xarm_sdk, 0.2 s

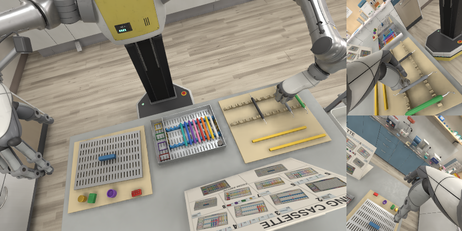R 680 -206 395, 0 0 -100, 100 0 0, 104, tips 9 -10 133, 25 112 135, 7 113 135, -11 113 131. L 551 525 60, 0 10 -99, -1 99 10, 1, tips 16 -38 134, 17 -64 135, 7 -47 81, -11 -44 71. Base. Camera 882 85 721, -50 -2 -87, 21 97 -15
right.set_servo_cartesian([680.3, -206.3, 395.2, -179.9, 0.1, 90.0])
right.set_gripper_position(850)
right.move_thumb(8.8, -10.0, 133.1)
right.move_index(24.9, 112.2, 134.9)
right.move_middle(6.5, 112.7, 135.3)
right.move_ring(-11.4, 113.1, 131.3)
left.set_servo_cartesian([550.8, 525.3, 59.6, 174.2, 0.1, -179.4])
left.set_gripper_position(10)
left.move_thumb(16.5, -38.1, 134.5)
left.move_index(17.0, -63.7, 135.5)
left.move_middle(7.0, -47.1, 80.5)
left.move_ring(-11.1, -43.8, 71.0)
base.move(0.0, 0.0, 0.0)

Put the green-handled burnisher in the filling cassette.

right.set_servo_cartesian([680.2, -206.3, 395.0, -179.9, 0.1, 90.0])
left.set_servo_cartesian([548.2, 576.2, 58.1, 174.6, -0.2, -179.4])
left.set_gripper_position(12)
left.move_thumb(16.6, -37.8, 134.6)
left.move_index(16.9, -63.4, 135.4)
left.move_middle(7.0, -47.2, 80.7)
left.move_ring(-11.1, -43.8, 70.7)
